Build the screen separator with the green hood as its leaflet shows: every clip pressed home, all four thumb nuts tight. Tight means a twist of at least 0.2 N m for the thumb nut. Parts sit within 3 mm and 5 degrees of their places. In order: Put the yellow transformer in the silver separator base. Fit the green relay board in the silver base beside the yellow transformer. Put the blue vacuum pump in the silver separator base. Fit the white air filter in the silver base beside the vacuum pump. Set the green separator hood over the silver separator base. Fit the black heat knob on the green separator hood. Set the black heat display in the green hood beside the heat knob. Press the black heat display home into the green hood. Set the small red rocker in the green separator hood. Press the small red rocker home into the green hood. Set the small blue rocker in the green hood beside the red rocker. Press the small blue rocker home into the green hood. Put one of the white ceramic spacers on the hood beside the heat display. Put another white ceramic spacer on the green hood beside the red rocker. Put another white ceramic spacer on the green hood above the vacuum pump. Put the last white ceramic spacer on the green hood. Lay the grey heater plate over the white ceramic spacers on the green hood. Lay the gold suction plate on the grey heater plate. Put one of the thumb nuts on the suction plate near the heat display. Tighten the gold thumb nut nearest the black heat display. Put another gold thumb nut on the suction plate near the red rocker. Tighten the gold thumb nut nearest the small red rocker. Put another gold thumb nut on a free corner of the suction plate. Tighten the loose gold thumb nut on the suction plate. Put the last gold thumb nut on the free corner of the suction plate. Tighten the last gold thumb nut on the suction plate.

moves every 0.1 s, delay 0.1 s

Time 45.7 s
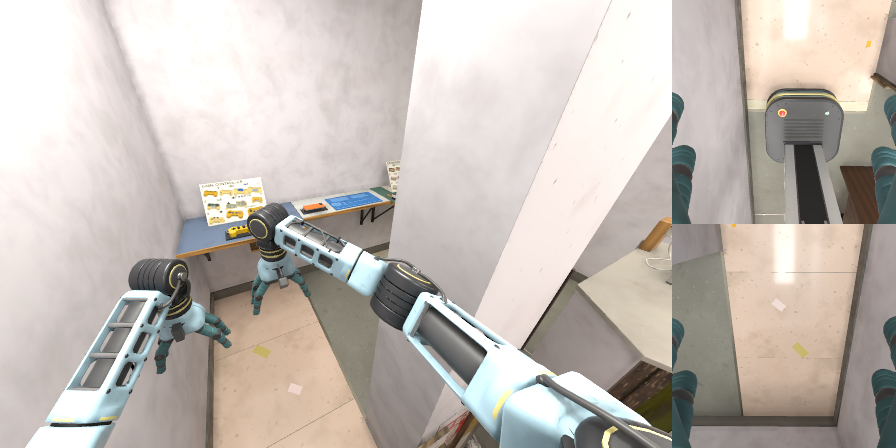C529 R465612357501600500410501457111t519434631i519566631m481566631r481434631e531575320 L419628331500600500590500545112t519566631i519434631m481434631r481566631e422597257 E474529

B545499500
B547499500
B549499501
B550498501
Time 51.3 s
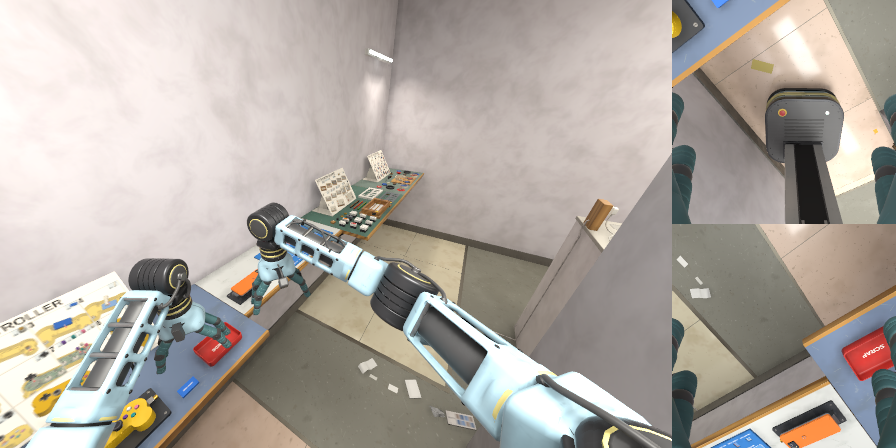C529 R465612357501600500410501457111t519434631i519566631m481566631r481434631e532575321 L420628331500600500590500545112t519566631i519434631m481434631r481566631e422597258 E474529

B538513416
B539513415
B539513415
B538512416
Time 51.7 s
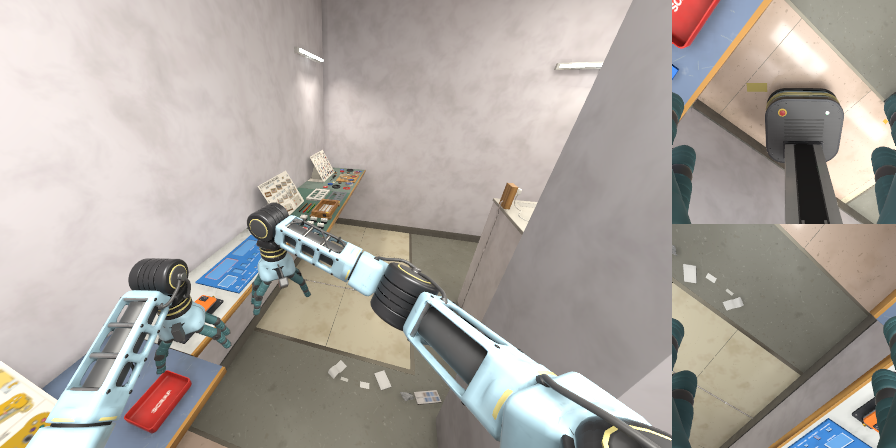C529 R465612357501600500410501457111t519434631i519566631m481566631r481434631e532575321 L420628331500600500590500545112t519566631i519434631m481434631r481566631e422597258 E474529

B538512418
B537512420
B535512422
B534511425
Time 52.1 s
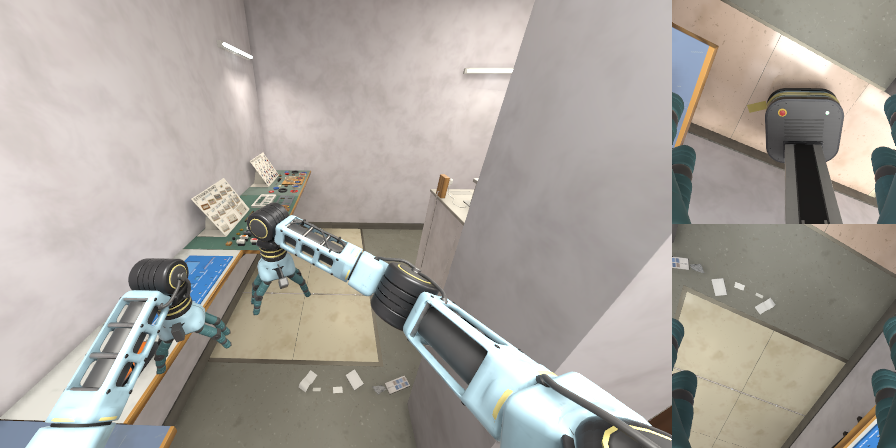C529 R465612356501600500410501457111t519434631i519566631m481566631r481434631e530575320 L420628330500600500590500545112t519566631i519434631m481434631r481566631e422597254 E474529

B533511429
B531511433
B528510437
B526509442
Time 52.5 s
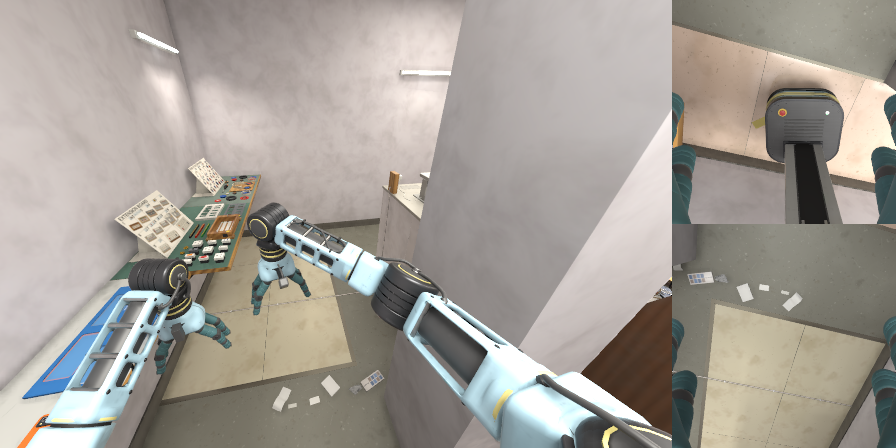C529 R465612356501600500410501457111t519434631i519566631m481566631r481434631e532575321 L420628330500600500590500545112t519566631i519434631m481434631r481566631e422597258 E474529

B524509447
B522508452
B519507458
B516506464
